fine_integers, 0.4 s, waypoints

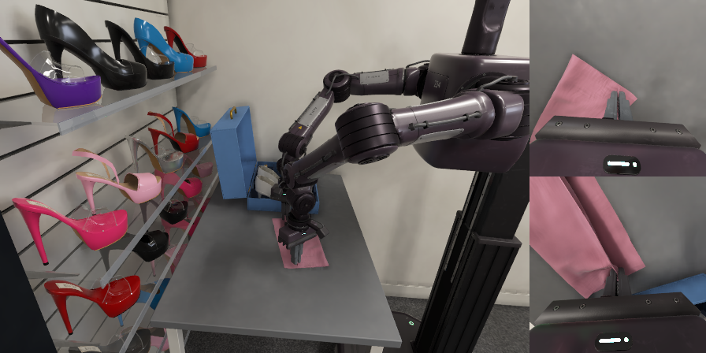R 515 -76 22, 0 0 -100, 98 -19 -1, 2. L 457 155 22, 0 0 -100, 70 72 0, 2. Base. Camera 436 890 629, 15 -90 -42, -98 -18 2
51452,-7579,2200,-24171,-19998,40,194,45733,15469,2173,-11808,-29083,58,227,0,0,0

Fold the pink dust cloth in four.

51552,-7607,2214,-24242,-20036,-16,2193,45792,15521,2141,-11809,-29100,53,2226,5,-1,-2
